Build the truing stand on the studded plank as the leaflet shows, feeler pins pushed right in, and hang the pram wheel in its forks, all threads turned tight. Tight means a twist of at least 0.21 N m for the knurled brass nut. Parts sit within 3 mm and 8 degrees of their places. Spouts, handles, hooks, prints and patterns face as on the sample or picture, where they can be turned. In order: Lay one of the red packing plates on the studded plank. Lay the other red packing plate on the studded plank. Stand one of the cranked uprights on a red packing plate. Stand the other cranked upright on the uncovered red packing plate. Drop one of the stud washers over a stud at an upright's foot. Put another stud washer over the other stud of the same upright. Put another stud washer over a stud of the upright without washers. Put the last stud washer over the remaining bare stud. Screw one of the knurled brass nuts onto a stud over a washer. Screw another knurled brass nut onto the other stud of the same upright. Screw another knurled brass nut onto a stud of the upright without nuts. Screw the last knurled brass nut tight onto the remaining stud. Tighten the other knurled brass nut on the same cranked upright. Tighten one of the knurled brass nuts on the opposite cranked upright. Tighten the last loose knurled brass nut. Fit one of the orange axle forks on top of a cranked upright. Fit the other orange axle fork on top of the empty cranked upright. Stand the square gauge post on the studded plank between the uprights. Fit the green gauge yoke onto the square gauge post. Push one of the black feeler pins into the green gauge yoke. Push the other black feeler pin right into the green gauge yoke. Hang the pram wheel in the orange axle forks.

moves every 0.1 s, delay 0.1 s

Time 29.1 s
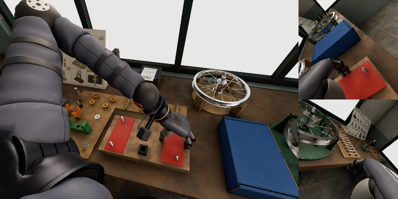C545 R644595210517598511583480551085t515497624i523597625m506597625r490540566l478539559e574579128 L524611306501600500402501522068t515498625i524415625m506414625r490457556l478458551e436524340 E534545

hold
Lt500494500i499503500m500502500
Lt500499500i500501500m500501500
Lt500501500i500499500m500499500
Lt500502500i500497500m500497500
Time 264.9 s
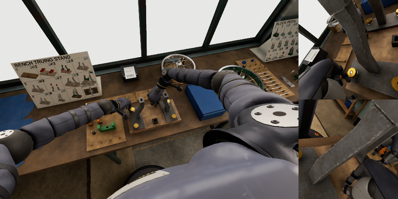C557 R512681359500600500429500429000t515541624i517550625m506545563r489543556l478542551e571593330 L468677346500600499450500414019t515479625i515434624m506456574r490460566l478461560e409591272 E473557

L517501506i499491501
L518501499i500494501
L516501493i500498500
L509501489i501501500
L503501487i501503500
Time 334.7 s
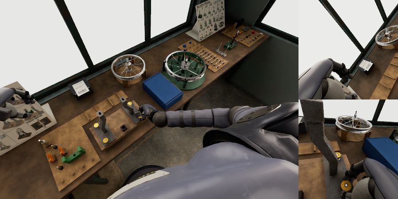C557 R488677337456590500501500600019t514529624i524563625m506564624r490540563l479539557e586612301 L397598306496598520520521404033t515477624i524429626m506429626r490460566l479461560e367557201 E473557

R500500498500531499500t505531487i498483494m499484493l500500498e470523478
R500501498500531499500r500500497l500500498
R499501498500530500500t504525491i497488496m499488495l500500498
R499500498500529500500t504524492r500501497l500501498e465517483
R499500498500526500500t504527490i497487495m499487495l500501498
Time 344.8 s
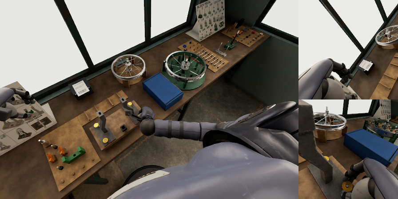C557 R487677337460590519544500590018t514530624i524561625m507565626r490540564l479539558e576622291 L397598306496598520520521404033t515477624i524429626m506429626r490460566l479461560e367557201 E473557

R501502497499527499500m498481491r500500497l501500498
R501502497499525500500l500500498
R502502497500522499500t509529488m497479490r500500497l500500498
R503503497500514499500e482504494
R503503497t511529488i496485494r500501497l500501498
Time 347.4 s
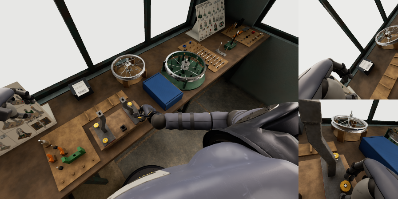C557 R488678337456590501502500600034t515522624i523571625m506573626r490540566l479539559e586614300 L397599306496598520520521404033t515477624i524429626m506429626r490460566l479461560e367557201 E473557

R498502498499501500500i500496500
Rt500503500i500497500
Rt500498500i500496500
Ri500496500
R498502498499502500500i500496500m500499499
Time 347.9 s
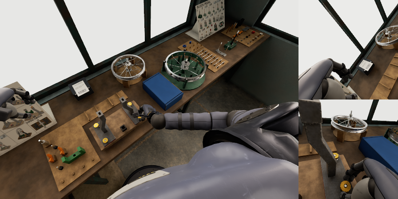C557 R488677337457590502503499600028t515525624i523565625m506572626r490540566l479539559e585614299 L397599306496598520520521404033t515477624i524429626m506429626r490460566l479461560e367557201 E473557

R498502497499509500500t501500500i500501500m500499499
R498502496499517500500t501513498i499496499m500493498r500500499l500500499
R499502496499522500500t502525493i499489496m499487496r500500497l501500497e481518484
R500501497500525500500t503531488i498484494m499484494e477518483
R500501498500526500500i498483494m500489496r500500497l501501497
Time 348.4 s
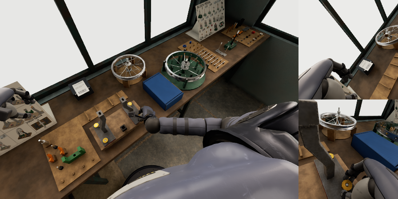C557 R488678337458590511527501596020t514530623i524564625m506566624r490540564l479539557e581619295 L397598306496598520520521404033t515477624i524429626m506429626r490460566l479461560e367557201 E473557

R500501498500526500500t505525490i497483494m500489496r500500497l501501498
R501501499500520499500t506525490i497482494m500487496l500500498
R502501499500513499500t505526489m499486495r500500497l500500498
R503501498500510499500t506526489m499485495l500500498
R503501498500509500500r500501497l500501498
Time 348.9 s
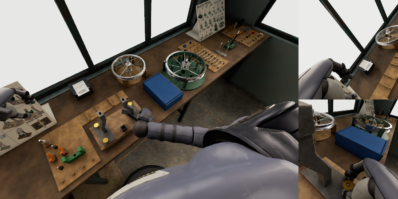C557 R487678337464590525558500581017t513532623i525562625m507567624r490540560l479540554e569626287 L397599306496598520520521404033t515477624i524429626m506429626r490460566l479461560e367557201 E473557

R503501498500509500500
R503501498499510500500e489503497
R503501497499514499500t508526489i496485494m498484494r500501499l500501499
R503501497500517499500
R503501497500513500500
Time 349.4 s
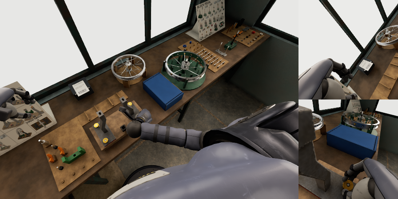C557 R487678337470590532573500568017t512533623i525561625m507568625r490541557l478541552e562628284 L397599306496598520520521404033t515477624i524429626m506429626r490460566l479461560e367557200 E473557

Rt509526489m499483493r499501499
hold
hold
R501501498t508520493i497489496m498487495
R499501499499500500500t503507499i499496499m499495499
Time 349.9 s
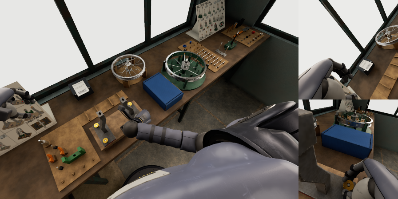C557 R487678337472590534578500563017t512532623i524560625m507568625r489542556l478541551e557629282 L397599306496598520520521404033t515477624i524429626m506429626r490460566l479461560e367557200 E473557

R499501499t500499500i500501500m500501500
R500502499500498500500t500498500i500502500m500502500
R503502498500490500500t500497500i500503500m500503500
R507502498499480500500t500496500i500504500m500503500e534492511
R508501499499472500500t502494501i500508500m499504501r500499504l500499502e542487517
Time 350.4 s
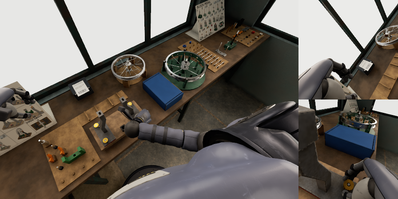C557 R486678337469590531571500570023t512530623i525564625m507571625r489542556l478541551e559629284 L397599306496598520520521404033t515477624i524429626m506429626r490460566l479461560e367557201 E473557

R505501501500469500500t502494501i499507500m499505501l501498505e542483520
R503501502500468500500t502496501m499506501r500499507l500499504
R501501503500467500500t502498501i499501500
R501501503499469501500i500499500m499505502r500499505l500500502
R500500503499473501500r500500502
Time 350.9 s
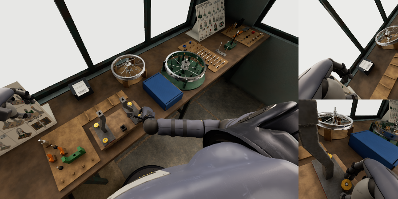C557 R488678337458590510523500597036t514523624i524572625m506576625r490541564l478540556e579620293 L397598306496598520520521404033t515477624i524429626m506429626r490460566l479461560e367557201 E473557

R500500501500484501500m500500501r500500502l501500502
Rm501499500
Rm501498500l501500501
R499501499499499500500l500500501
R499501499m501497500
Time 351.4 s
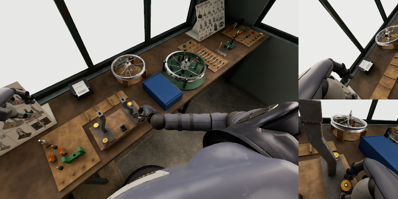C557 R488678337456590502504500600036t515523624i524571625m506577626r490541566l479540558e585614299 L397598306496598520520521404033t515477624i524429626m506429626r490460566l479461560e367557201 E473557

Rl500499501
Rt500504500i500496500m500495500
R498501498500500500500t500505500i500495500m500494500
Ri500495500
Rt500504500i500495500m500494499
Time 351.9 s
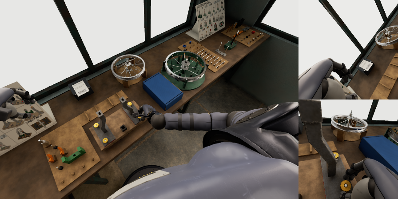C557 R488678337457590502503500600030t515526625i524567625m506576626r490541566l478539559e585614299 L397598306496598520520521404033t515477624i524429626m506429626r490460566l479461560e367557201 E473557

Rt500499500i500495500m500493499
Ri500499500
R499502498499501500500e499499502
R499502497499508500500e494506496
R499502496499516500500m500494500
R498502495499522500500m500494500
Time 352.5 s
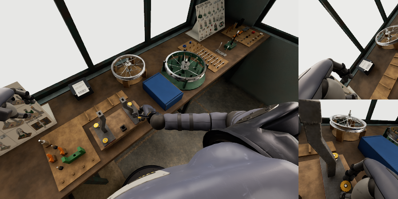C557 R488678337457590504508500600029t515525625i524565626m507573626r490541566l478539559e584615298 L397599306496598520520521404033t515477624i524429626m506429626r490460566l479461560e367557201 E473557

R499502495500525500500
R499502496500526500500m499492499e473518481
R498502496499527500500t501507499i499496499m499495498e470516484
R498502497499526500500t501508498i499495499m499495498r500500498l501500499
R498501496499526500500l501501498
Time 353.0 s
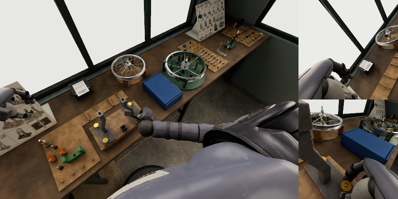C557 R488678337462590522549500587026t515526625i524564626m507571626r490541566l478539559e572624289 L397598306496598520520521404033t515477624i524429626m506429626r490460566l479461560e367557201 E473557

R499501496499524500500t501507498m500494498r500500497
R499501497500521500500t501507498i499495498l500501498
R500501497500514500500t502507498i499494498m499492497r500500498
Rt503508498m499491497r500500498l500500499
Rt504509498i498493498m499490497l500500499
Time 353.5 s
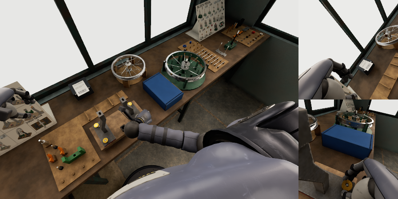C557 R487678337472590534577500563023t513530623i524563625m507572626r490541563l478540557e558629282 L397599306496598520520521404033t515477624i524429626m506429626r490460566l479461560e367557201 E473557

Rt504510498m499489497r500501498
Rt503508498i499494498m499492497
R500498498t501503499i500498499m500497499r500500501
R499495498500500500500t500499500i500501500m500501500r500499501l500500501
R499491499t500498500i500502500m500502500
R500488499500499500500t500497500i500502500m500503500
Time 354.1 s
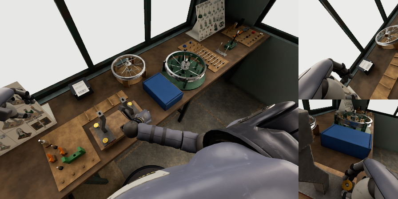C557 R487677336472590534578500563024t513530623i525565625m506573626r490541562l478540556e558629282 L397599306496598520520521404033t515477624i524429626m506429626r490460566l479461560e367557200 E473557

R502492500500490500500t500497500i500504500m500501500e517496509
R504497501500479500500t501496501i499506500m500497500r500500502l501500501e532491514
R505500502499472500500i499504500m500496499l501499502e540486517
R503500502499469500500t501497501r500500502l501499502e540483519
R502500502500468500500r500500502
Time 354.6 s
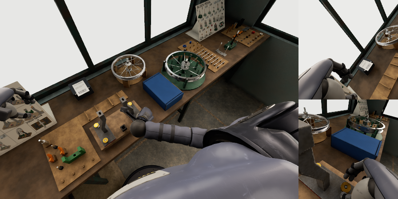C557 R488674336465590525559500581032t514525624i524570625m506572626r490540564l478540557e569626287 L397598306496598520520521404033t515477624i524429626m506429626r490460566l479461560e367557201 E473557

R501500502500468500500t501499500r500500502l500500501
R501499503500470501500l500500501e531475524
R501499502500474501500
R501499502500484501500
hold
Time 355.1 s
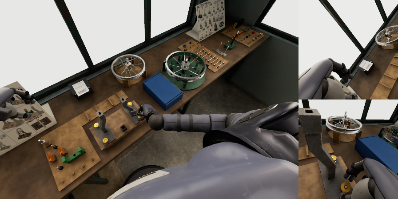C557 R488674336457590503508500600033t515523624i524570625m506571625r490540566l478539559e585614298 L397598306496598520520521404033t515477624i524429626m506429626r490460566l479461560e367557201 E473557

hold
hold
R500507500
R500513501500501499500
R500510500
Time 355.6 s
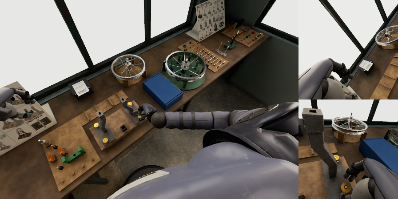C557 R488675337456590501502500600033t515523624i524570625m506571625r490540566l478539559e587613299 L397598306496598520520521404033t515477624i524429626m506429626r490460566l479461560e367557201 E473557

R500504500
hold
hold
R501500500t500504500i500496500m500496500
R502500500500499501500t500505500i500495500
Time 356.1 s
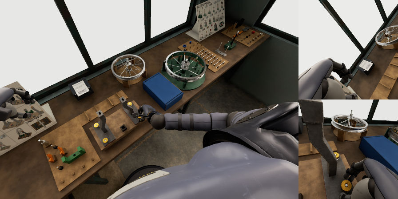C557 R488677337457590501503500600033t515523624i524570625m506571625r490540566l478539559e585614298 L397598306496598520520521404033t515477624i524429626m506429626r490460566l479461560e367557201 E473557

Ri500495500m500496500
Rt500504500i500495500m500496500
Rt500504500i500499500m500496500
R500500499500502500500t500499500m500496500
R500500499500509500500t500505499i499495499m500498500
R499500498500516500500t502518494i498488497m499493497r500500498l501500498e486513488
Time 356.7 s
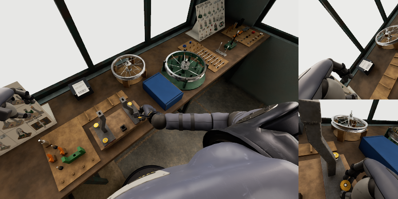C557 R488677337456590501503500600023t515528625i524566626m507565625r490540566l478539559e586614298 L397598306496598520520521404033t515477624i524429626m506429626r490460566l479461560e367557201 E473557

R499500497500522500500t503530488i497483494m499488494r500500497
R499500498500524499500t505532486i497482493m499486493r500500497l501500497
R499500498500526499500i497481493m500486494r500500497
R500500498500526500500r500500497l501500497e470517483
R500500499500526500500t510529488m499484493r500500497
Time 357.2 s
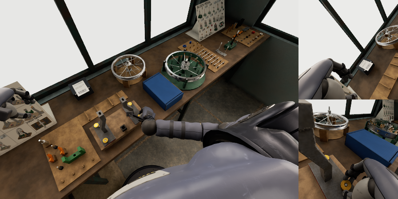C557 R488677336460590517540500591017t510532623i524564626m506564625r490540563l479539557e576623289 L397599306496598520520521404033t515477624i524429626m506429626r490460566l479461560e367557201 E473557

R500500499500526499500t512529488r500500497l500500498
R500500499501524499500r500501497l500500498
R500501499501521500500e473507491
R500501499500513500500t514529488r500501498l500501498
hold
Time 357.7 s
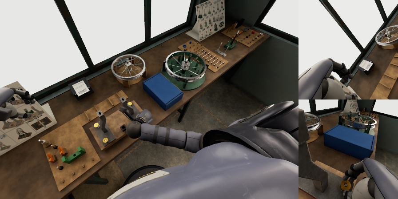C557 R488677336471590533575500566016t509532623i524564626m506564625r490541558l479539553e560629282 L397598306496598520520521404033t515477624i524429626m506429626r490460566l479461560e367557201 E473557

hold
Rt515530488i496481493r499501499l500501499
R500500500500500500500
hold
Rt515530487i497480492r500502499l500501500
hold
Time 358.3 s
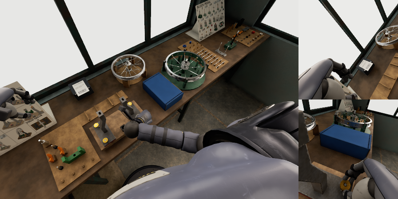C557 R488677336473590534577500563016t510532623i524564626m505563625r490542556l478541551e558629282 L397598306496598520520521404033t515477624i524429626m506429626r490460566l479461560e367557201 E473557

R500500500500500500500
Rt514530487i495479492m500490496
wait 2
Rt513529488i495479492m500492496
Rt507514496i497489497m500496498
Rt500499500i501500500m501500500
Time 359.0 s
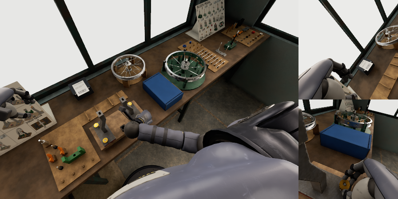C557 R488677336473590533577500564015t512532623i525565626m505559623r490543556l478542551e559629282 L397598306496598520520521404033t515477624i524429626m506429626r490460566l479461560e367557201 E473557

Rt500498500i501501500m500501500
Rt501497500i500503500m500502500
Rt501497500i500504500m500504500
Rt502494500i499506499m500509501r500498502l500499502
Rt503493500i499504499m501510501r500499504l501498503
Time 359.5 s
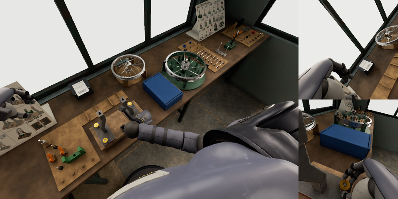C557 R488677336473590533577500563023t512528623i526569626m505563623r490543556l478542551e558629282 L397598306496598520520521404033t515477624i524429626m506429626r490460566l479461560e367557201 E473557

Rt502496501i499501500m501508502r500498507l501498505
Ri499499500m501502501
Rt501500501r500500503
Rr500500502l500500502
Rr500500502
R501500501500494500500l500500502
